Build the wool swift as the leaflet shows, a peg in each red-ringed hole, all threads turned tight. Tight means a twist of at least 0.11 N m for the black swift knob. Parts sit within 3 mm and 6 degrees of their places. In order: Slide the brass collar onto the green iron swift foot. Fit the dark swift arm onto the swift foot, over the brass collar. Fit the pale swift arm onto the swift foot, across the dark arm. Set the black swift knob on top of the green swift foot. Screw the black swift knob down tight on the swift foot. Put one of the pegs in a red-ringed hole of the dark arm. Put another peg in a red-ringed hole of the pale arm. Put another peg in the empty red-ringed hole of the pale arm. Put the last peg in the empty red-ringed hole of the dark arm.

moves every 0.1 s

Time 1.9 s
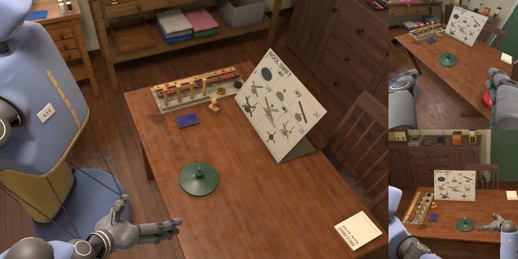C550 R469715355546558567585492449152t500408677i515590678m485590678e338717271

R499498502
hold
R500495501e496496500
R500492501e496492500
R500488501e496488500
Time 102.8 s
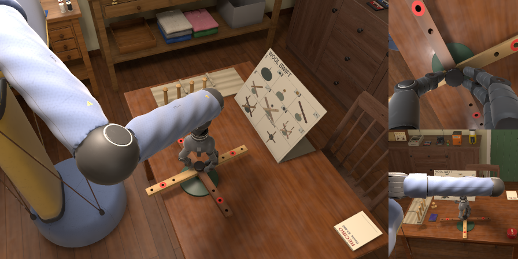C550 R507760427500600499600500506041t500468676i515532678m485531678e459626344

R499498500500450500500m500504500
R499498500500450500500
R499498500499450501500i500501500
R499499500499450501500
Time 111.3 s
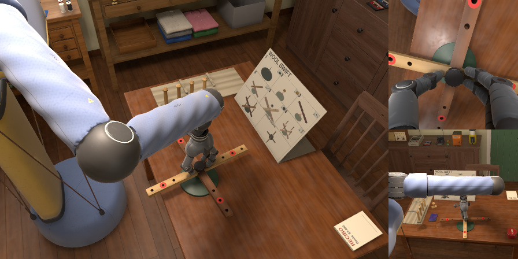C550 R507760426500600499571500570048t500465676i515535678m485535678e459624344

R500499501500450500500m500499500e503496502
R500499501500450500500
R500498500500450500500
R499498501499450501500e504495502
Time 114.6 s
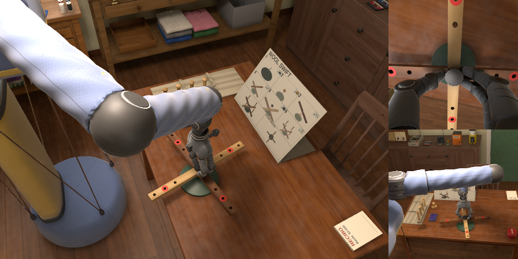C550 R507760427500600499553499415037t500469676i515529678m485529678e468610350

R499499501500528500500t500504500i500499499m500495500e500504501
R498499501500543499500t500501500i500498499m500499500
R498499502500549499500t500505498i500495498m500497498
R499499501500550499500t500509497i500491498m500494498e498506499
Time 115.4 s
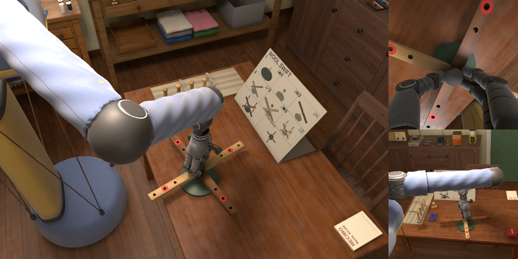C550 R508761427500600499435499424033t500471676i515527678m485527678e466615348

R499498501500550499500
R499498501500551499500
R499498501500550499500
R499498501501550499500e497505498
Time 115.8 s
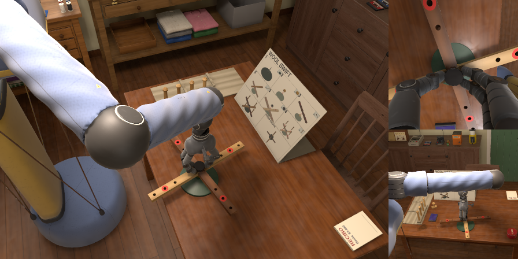C550 R508761427501600499401500488033t500471676i515527678m485526678e464617347

R499498501501550499500
R499498501500551500500
R498498500500550500500
R498499501500550499500e497504498
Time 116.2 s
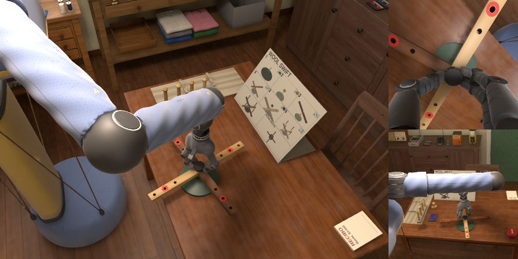C550 R508761426500600499418501557033t500471677i515527678m485526678e463620346

R498498500500551499500
R498498500500551500500
R498499500500550500500
R498498501500550499500e497504498
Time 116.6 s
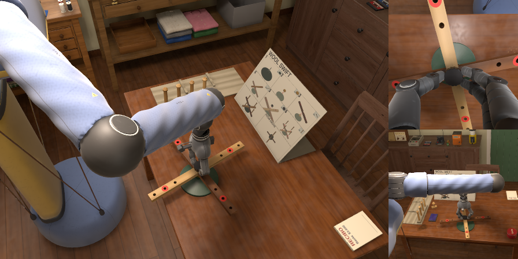C550 R508761426500600499478501597033t500470677i515526678m485526677e461622346

R497498501500551499500
R497498501500550499500
R497498501500550499500e497504498
R497498501500550499500
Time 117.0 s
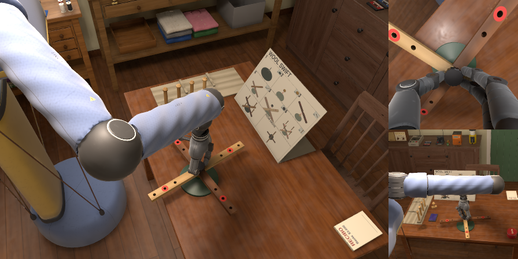C550 R508761426501600499549501587033t500471677i515526678m485526678e460623345

R497498501501550500500
R497498501501550500500
R497498502500551500500e499503500
R497498502500551499500
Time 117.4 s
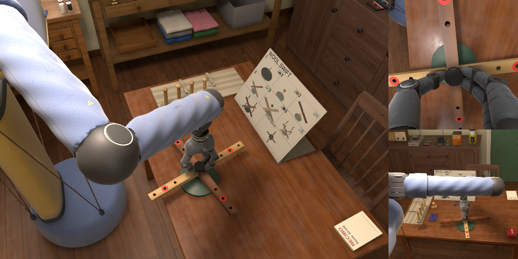C550 R507761426500600499595500531033t500471677i515527678m485527678e459625344

R498498502500550499500
R498498502500550500500
R498498502500541500500
R498499502500522500500
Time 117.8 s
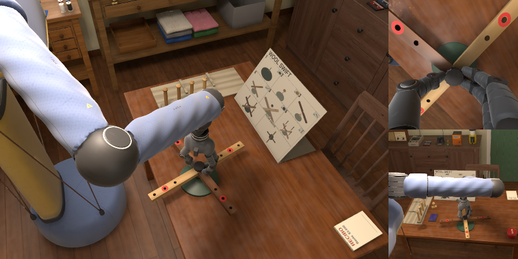C550 R507761426500600499593500464033t500472676i515527678m485527678e458628344

hold
R498498501
hold
R499498501500500500500
hold
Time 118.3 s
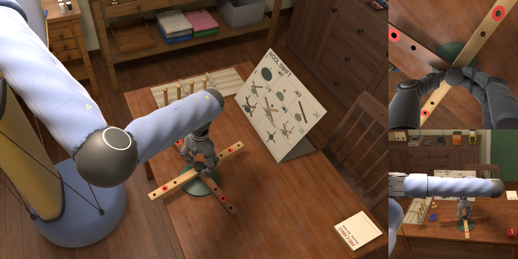C550 R507761426500600499591500458033t500472676i515528678m485527678e458628344

hold
hold
R499498501500500500500
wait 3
R498498501500497500500t500506498i500494499m500495499
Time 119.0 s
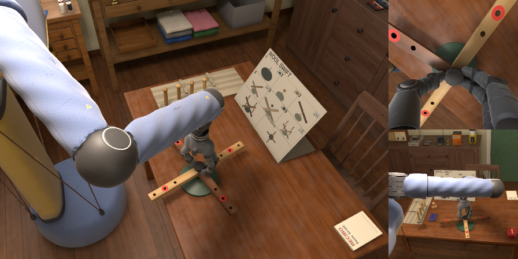C550 R507761426500600499591500458033t500472676i515528678m485527678e458628344

R498498501500494500500t500502499i500498499m500498499
R498498501500493500500t500499500i500501500m500501500
R498498501500491500500t500498500i500502500m500502500
R498498501500476500500t500497500i500503500m500503500
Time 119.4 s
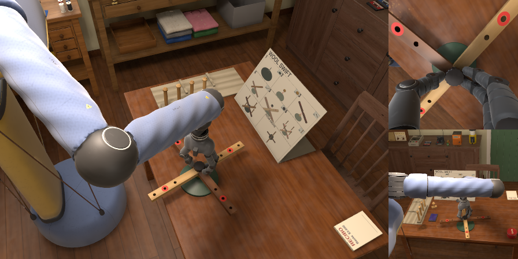C550 R507760426500600499596500471037t500470676i515530679m485529678e458628344

R499499500500460500500t500495500i500504500m500504500
R499499500500451500500t500494500i500505500m500506500
R499498500500450500500t500496500e503494501
R499498500499450500500m500502500
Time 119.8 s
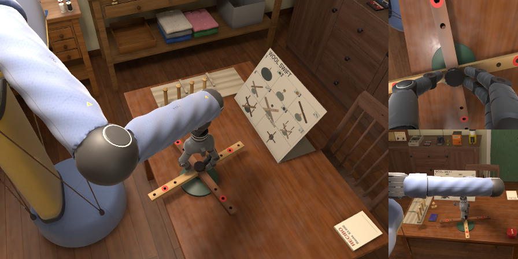C550 R507760426501600499592500540048t500464677i515535679m485535678e458626344

R500498500499450500500
R499499500500449501500
R500498500500449501500i500500499e504494502
R500498501500450500500
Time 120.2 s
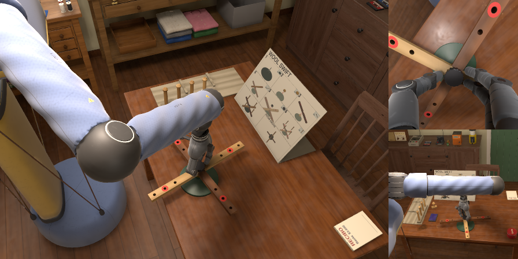C550 R507760426500600499541500591048t500464677i515535678m485535678e460624345

R500498501500450500500
R499499500499450500500
R500498501499450500500e505494503
R499498502500450501500
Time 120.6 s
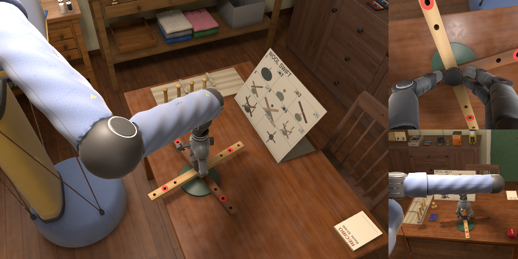C550 R508761426501600499470501595048t500464677i515535678m485535678e461622345

R499498502500449501500
R499499501500449500500
R499498501500450500500
R499498501499450500500e504496503
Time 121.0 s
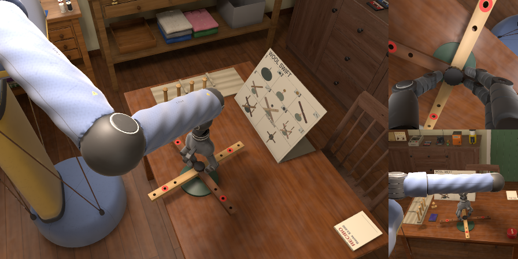C550 R508760427500600500413500550048t500464677i515535678m485535678e462620346

R499498501499450500500
R499498501500450500500
R498498501500449501500e504495503
R498498502500449501500
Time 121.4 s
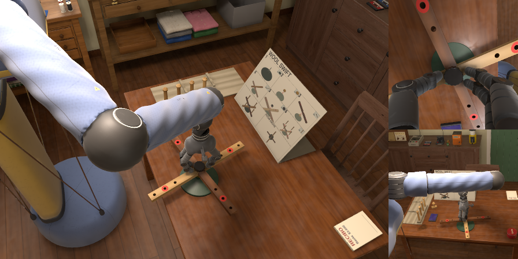C550 R508760427500600499402500478048t500464677i515535678m485535678e463618347

R498499502500450500500
R498499501500450500500e503495502
R498498500499450500500
R499497501500450500500
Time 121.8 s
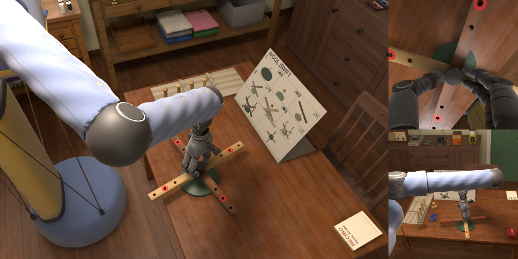C550 R507760427501600499442500419048t500464677i515535678m485535678e465616348

R498498501500450500500e503494502
R498499500500450501500
R499498500499450500500
R498499500499450500500
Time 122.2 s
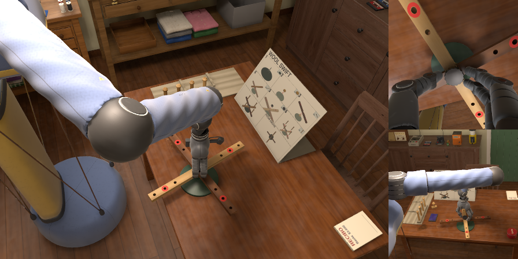C550 R507761427501600499511499401048t500464677i515535678m485535678e466613349

R499498500500449500500
R499498500500455501500e504494503
R498498500500474501500
hold
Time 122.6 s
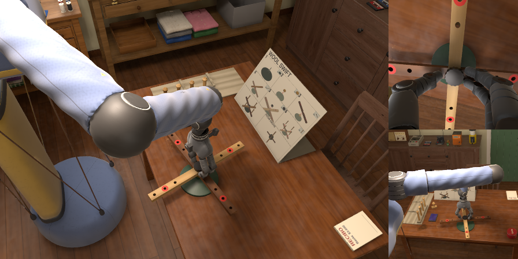C550 R507760427500600499558499419048t500464677i515535678m485535678e468611350

hold
R499499500
hold
Rt500502500i500499500m500498500
